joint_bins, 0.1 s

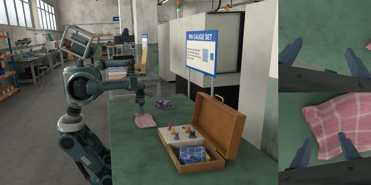R joints 89 -11 -109 65 -83 75 -105, 443 114 34, 0 -4 -100, 1 -100 4, 55. L joints 111 73 -103 111 -82 95 -131, 402 350 197, 0 0 -100, 18 -98 0, 88. Torso joints 368. Base. Camera 225 -1511 634, 12 96 -26, 99 -14 -5

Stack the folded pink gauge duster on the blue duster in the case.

126 127 127 127 127 127 128 127 128 128 128 128 128 128 128 204 128 128 128 128
